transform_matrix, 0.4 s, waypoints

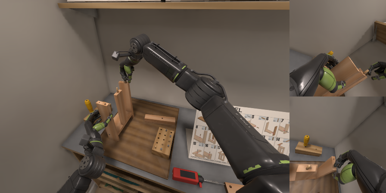R 669 -50 317, 1 -1 -100, 89 45 0, 15, tips 15 31 124, 23 58 124, 6 64 125, -10 40 65, -21 39 60. L 525 82 226, 80 -59 0, -59 -80 1, 53, tips 16 -13 124, 22 -81 125, 4 -81 125, -13 -81 122, -27 -76 109. Base. Head -13 38. Camera 107 -19 631, 77 -17 -61, -22 -98 0
right matrix: -0.447 0.894 0.007 0.669 0.894 0.447 -0.012 -0.050 -0.014 0.001 -1.000 0.317; gripper: 0.015; thumb: 0.015 0.031 0.124; index: 0.023 0.058 0.124; middle: 0.006 0.064 0.125; ring: -0.010 0.040 0.065; little: -0.021 0.039 0.060
left matrix: 0.004 -0.595 0.804 0.525 0.005 -0.804 -0.595 0.082 1.000 0.006 0.000 0.226; gripper: 0.053; thumb: 0.016 -0.013 0.124; index: 0.022 -0.081 0.125; middle: 0.004 -0.081 0.125; ring: -0.013 -0.081 0.122; little: -0.027 -0.076 0.109
base: 0.000 0.000 0.000
head: -0.222 0.659

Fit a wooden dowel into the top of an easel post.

right matrix: -0.444 0.896 0.007 0.671 0.896 0.444 -0.012 -0.050 -0.014 0.001 -1.000 0.325; gripper: 0.023; thumb: 0.015 0.030 0.124; index: 0.024 0.072 0.126; middle: 0.006 0.066 0.126; little: -0.021 0.039 0.059
left matrix: -0.002 -0.608 0.794 0.524 0.000 -0.794 -0.608 0.081 1.000 -0.001 0.001 0.226; gripper: 0.039; thumb: 0.016 -0.066 0.104; index: 0.020 -0.049 0.116; middle: 0.004 -0.064 0.121; ring: -0.013 -0.073 0.121
